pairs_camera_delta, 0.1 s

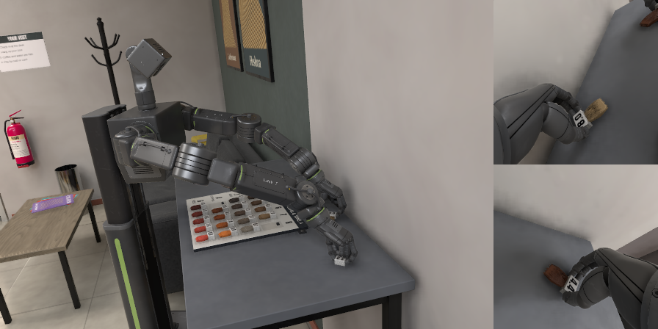R 254 251 1055, 11 94 31, 87 6 -49, 24, tips 12 19 105, 20 56 105, 6 56 105, -8 34 55, -18 33 49. L 287 161 1312, 11 94 32, -92 -3 40, 24, tips 13 -19 105, 20 -56 105, 5 -55 105, -9 -34 55, -18 -33 49. Base. Camera 602, -11 -94 -31

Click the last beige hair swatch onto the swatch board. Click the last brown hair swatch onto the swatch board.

R: position x=-2 y=-15 z=-5 grip=-16 thumb thumb_x=+3 thumb_y=+24 thumb_z=-8 index index_x=-1 index_y=-12 index_z=-3 middle middle_x=-1 middle_y=-11 middle_z=-5 ring ring_x=+0 ring_y=+0 ring_z=-2 little little_x=+1 little_y=+0 little_z=-2 | L: position x=-2 y=-15 z=-5 grip=-16 thumb thumb_x=+2 thumb_y=-23 thumb_z=-8 index index_x=-1 index_y=+12 index_z=-3 middle middle_x=+0 middle_y=+11 middle_z=-5 ring ring_x=+0 ring_y=+0 ring_z=-2 little little_x=+1 little_y=-1 little_z=-1 | base forward=+0 left=+0 turn_left=+0.0
